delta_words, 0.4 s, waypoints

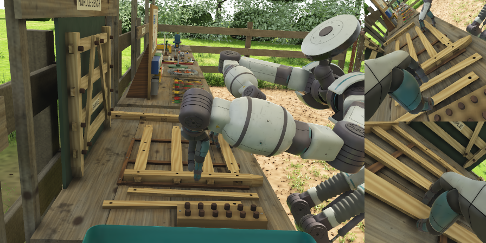R 219 557 1523, -1 100 1, -100 -1 -3, 38, tips 21 26 153, 30 85 154, 6 86 154. L 67 452 996, 0 100 0, 1 0 -100, 42, tips 21 -27 153, 30 -90 154, 6 -89 154. Base. Camera 588, 1 29 96, 100 -5 0

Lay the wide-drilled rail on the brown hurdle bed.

R near 14 close 15t502522495i499487497m500492498 L right 0 open 1t500500500i500500500m500500500 B500500500
